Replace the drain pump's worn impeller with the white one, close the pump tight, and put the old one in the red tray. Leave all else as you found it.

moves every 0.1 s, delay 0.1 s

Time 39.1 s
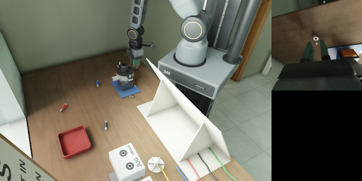C540 R504662503500600500545500410022e524532493

R493459479
R489465471
R487471465
R486478460
R484485457
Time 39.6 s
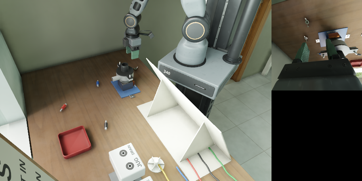C540 R500641490500600501544501410056e541519478

R484492456499499500500
R485499458
R488511468
R492522479
R496525490
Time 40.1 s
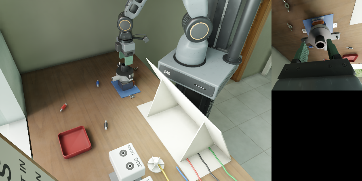C540 R493638469500600501545501411056e540519470

R499521497
R500512499
hold
R500501500
R500501500500500500460
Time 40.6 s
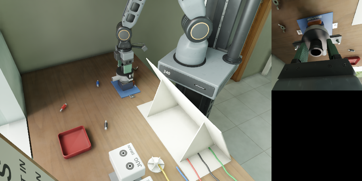C540 R492646467500600500545500411056e532522468

R500501500500500500460
R500501500500500500460
R500501500500500500460
R500501500500500500460
hold
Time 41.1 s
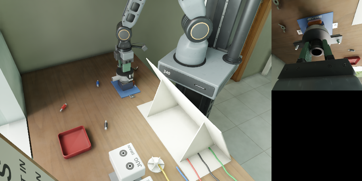C540 R491646467500600500545500411035e532522468

hold
hold
R500492499
R500481500
R498471503
R493468509
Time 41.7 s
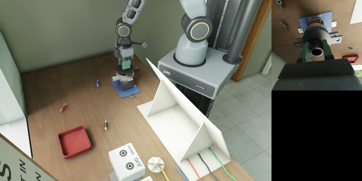C540 R491640467500600500545500411034e536520469

R482479521
R472494533
R467505539
R466511539
R467518538501500500500
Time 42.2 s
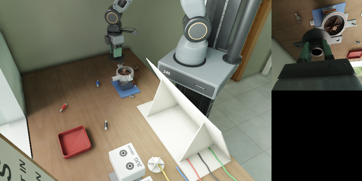C540 R478634482500600499545499411034e536520474

R469525536
R473534532
R477540527
R482546521
R487550515
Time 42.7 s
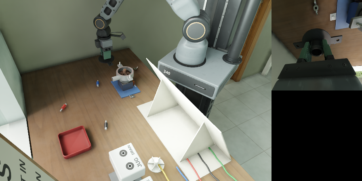C540 R463650499501600500545500411034e517534484

R492549509
R495544505
R498531502
R500518500500500501516
R500508499
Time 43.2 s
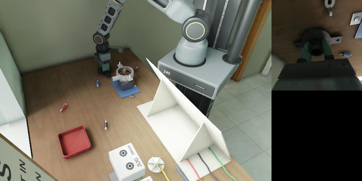C540 R460672503500600500545500411034e505551489

R500503500
hold
hold
hold
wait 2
R501488499
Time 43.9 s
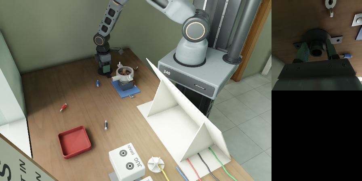C540 R460673503500600500545500411050e504553489

R502474497
R505463494
R509458490500500499482
R514459483
R519463477
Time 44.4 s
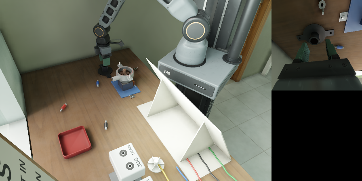C540 R462657500500600500545500411050e512541486

R524470471
R528478468
R530485465
R531491463
R531497462
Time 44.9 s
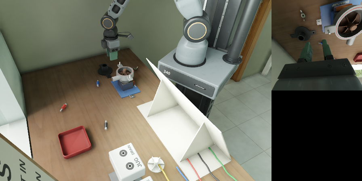C540 R476642484500600500545500411032e527525476

R530503464
R525514471
R518524479
R509524488
R503518495
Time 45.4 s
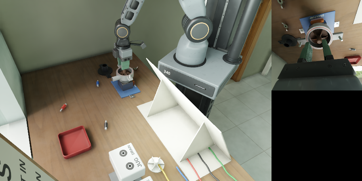C540 R491646468500600501545500411032e532522469

R501510499
hold
hold
R500501500500500500468
hold
hold
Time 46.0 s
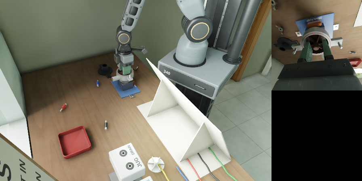C540 R492650467500600500545500411032e528525468

hold
hold
hold
hold
hold
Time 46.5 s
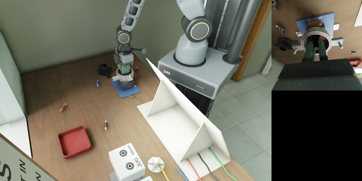C540 R491650467500600500545500411014e528525468

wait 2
R500493499
R500484498
R500475497
R498470494
R493476485
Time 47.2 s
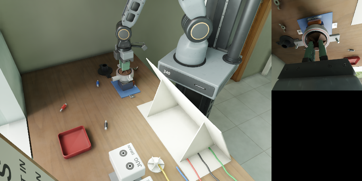C540 R491643466500600500545500411014e534521468

R487488474
R482500464
R480507459
R480514458
R480522459
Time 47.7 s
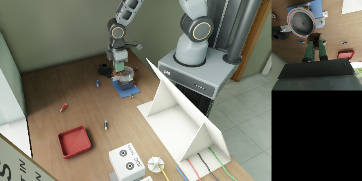C540 R485637453501600501545501411014e534522462

R482530464
R485536470
R489542477
R492546483
R495544490
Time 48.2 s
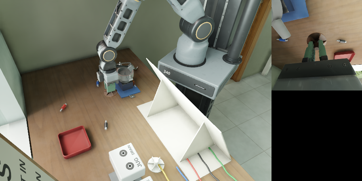C540 R476654433501600501545501411014e519535450

R497539496
R499527499
R500515500499500500517
R500506500
hold
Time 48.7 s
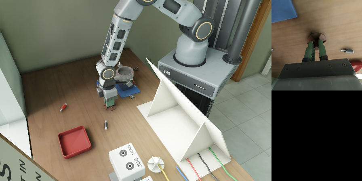C540 R474671430501600500545500411014e510547445

hold
hold
hold
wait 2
R502487497500498500500
R504472493500494501500
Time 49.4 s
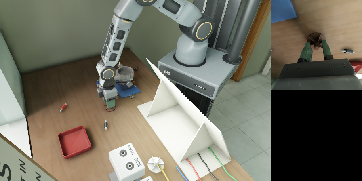C540 R474671430501600500545500411031e510547445

R511464483500483501500
R518464473501472500500
R523470465501466500500
R526478460500465500500
R528486457500466499500
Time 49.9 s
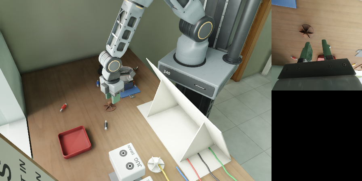C540 R481654418499600500576501435031e523535442

R529491455500466499500
R530494455500466500500
R530497455500466500500
R529499455500466500500
R529501454500466500500
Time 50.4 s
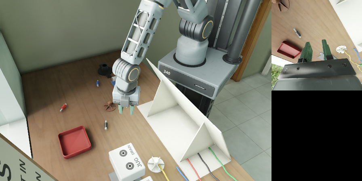C540 R498648394499600501600501495031e534532432

R530502454499471500500
R530502455499477499500
R530504455500487499500
R529508455
R527517458
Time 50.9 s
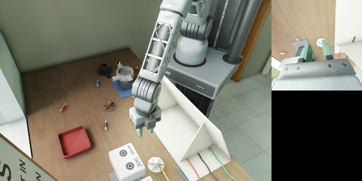C540 R514648370500600501591500542031e543537420

R524525463
R516529476
R507528488
R501518496
R500507500
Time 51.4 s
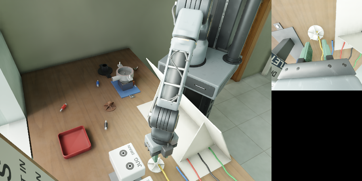C540 R525659354500600501591500542031e546550408

hold
hold
R497513503
R495524506
R496524505
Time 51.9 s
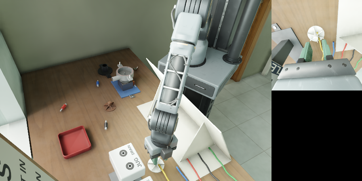C540 R525664354500600500591500542031e546552407

R498517502499500500500
R499510500
hold
hold
R500500500500500500468
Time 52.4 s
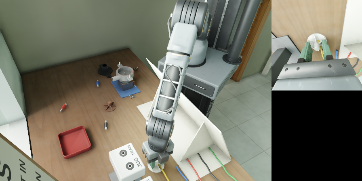C540 R524671355500600500591500542031e544557405

hold
hold
hold
hold
hold
hold
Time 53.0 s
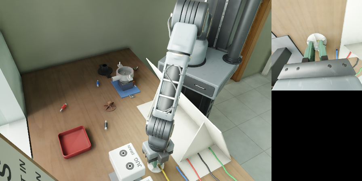C540 R524671355500600500591500542015e544557405

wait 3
R496501509
R490500520
R486499529
R483497534
R480492540
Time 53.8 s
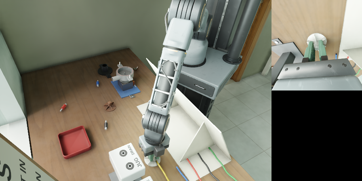C540 R521671361500600499591500542014e541553408

R478485544
R478479545
R478475543
R479472542
R479472542501502500500
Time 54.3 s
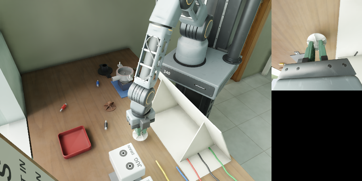C540 R508661386500600499591500542014e535540422

R479473542501512501500
R480474543501523500500
R482475546501529500500
R483478548500532500500
R486481550500533500500
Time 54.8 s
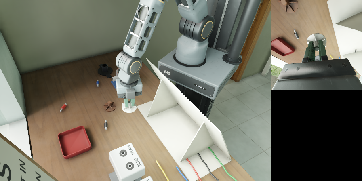C540 R497646409500600500599500514014e535527441

R488484551501534499500
R491488553501534499500
R494491554501533500500
R497494555501533500500
R499497555501534500500
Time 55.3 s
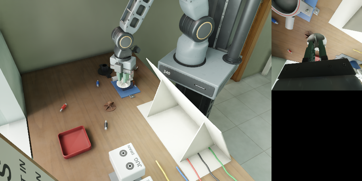C540 R491638438500600500588500453014e538520457

R500502555500534500500
R501507552500531500500
R501514538501522500500
R500520521501513500500
R500515509
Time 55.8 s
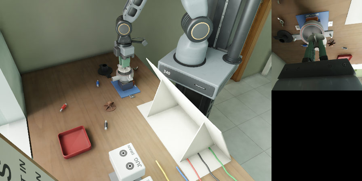C540 R492638463500600499552499414014e538519468

hold
R500501500
hold
hold
hold
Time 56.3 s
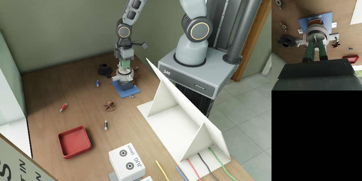C540 R492643467500600500545500411014e535521469

R500502500
R500503501
R500504502
R501506501
R501507500
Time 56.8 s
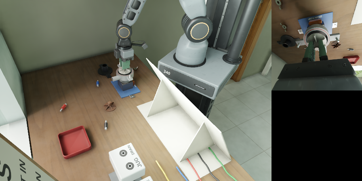C540 R492644467500600500545500411014e534521469

R500506500
R500506500
R500506500
R500506500
R500506500
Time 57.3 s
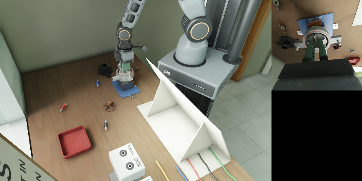C540 R492647467500600500545500411014e531523469

R500506500
R500506500
R500507500
R500507500
R499505500
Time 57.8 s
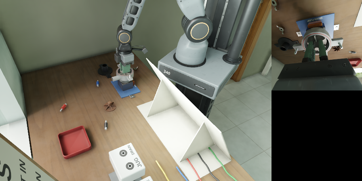C540 R492650467500600500545500411015e529524469

R500501500
hold
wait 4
R500501500500500500513
hold
hold
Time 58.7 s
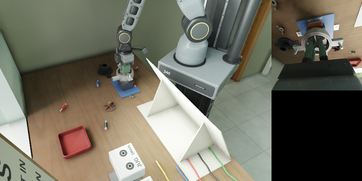C540 R492650467500600500545500411014e528524469

hold
hold
hold
R499497500
R498488501
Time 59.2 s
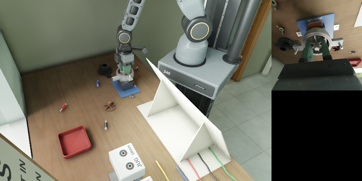C540 R492650467500600500545500411027e528524468

R494480507
R485475518
R475478528500500500528
R469488535
R467498539
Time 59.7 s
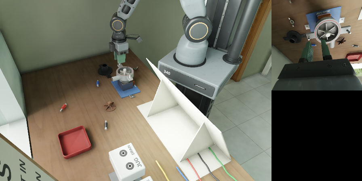C540 R483639476499600500545500411027e534521472

R467506540
R468513538501501500500
R469521535
R472530531
R478539525
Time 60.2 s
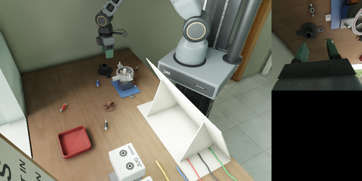C540 R466645497500600500545500411055e521530482

R485543517
R492539508
R498528502
R500514500
R500505499500500500500
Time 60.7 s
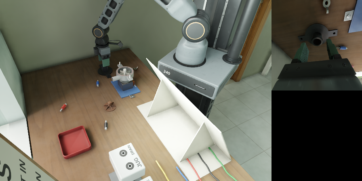C540 R460663503500600500545500411055e509545488

hold
hold
R501513499
R501524499
R500524499
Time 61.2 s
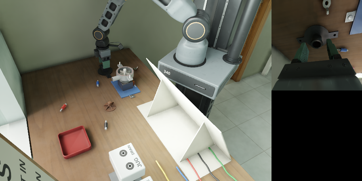C540 R460667503500600500545500411055e507547489

R500517499
R500509499
hold
R500501500
R501501500500500500460
R500501500500500500460
R500501500500500500460
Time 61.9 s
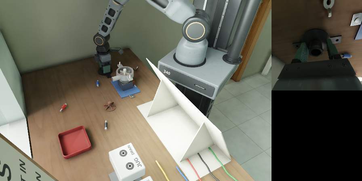C540 R460672502500600500545500411055e504552489

hold
R500501500500500500460
R500501500500500500460
R500501500500500500465
hold
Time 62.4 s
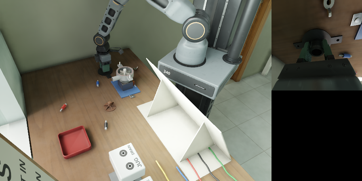C540 R460672502500600500545500411034e504552489

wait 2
R500488499
R501473499
R504460496
R506453493
R510453488
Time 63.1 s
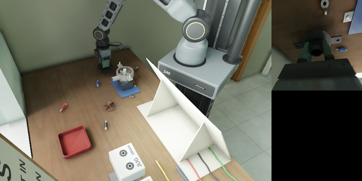C540 R461662502500600500545500411034e509544487

R515456482
R521464474
R527474468
R531486464
R533495461
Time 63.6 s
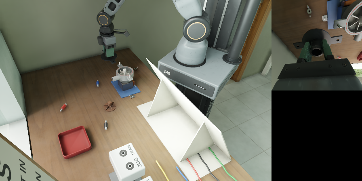C540 R471639490500600500545501411034e526527479

R534501459
R533503461
R527506468
R520507477
R511506488
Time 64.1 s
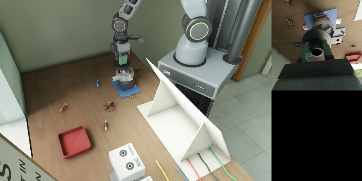C540 R489639470500600501545501411034e537520470

R503503496
hold
hold
hold
R500502500
R500504500
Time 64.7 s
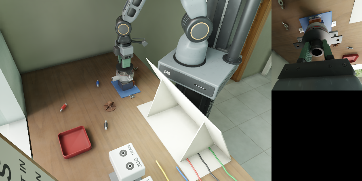C540 R491640467500600500545500411034e537520469

R500505500
R500506500
R500507500
R500506500
R500506500
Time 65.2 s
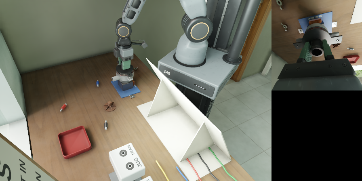C540 R491643467500600500545500411034e535521469

R500506500
R500506500
R500506500
R500506500
R500506500
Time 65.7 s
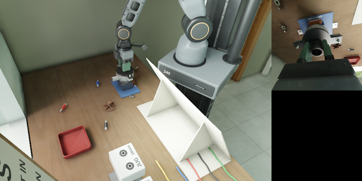C540 R491645467500600500545500411034e532522469

hold
hold
R500501500
hold
hold
hold
R500501500500500500514
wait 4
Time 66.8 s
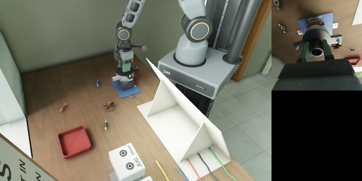C540 R491646467500600500545500411036e532523468

hold
R500500500
R500490500
R500477500
R499470506
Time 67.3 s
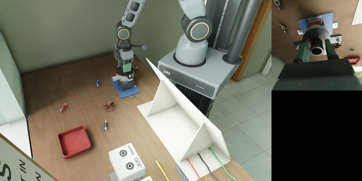C540 R491644467500600500545500411048e533522469

R497472514500500500474
R494484529
R491498542
R490511549
R490519550
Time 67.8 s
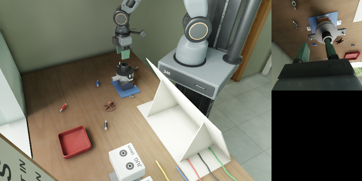C540 R489633479500600500545500411047e541518473

R492528545
R493536538
R494544529
R496550520
R498546511
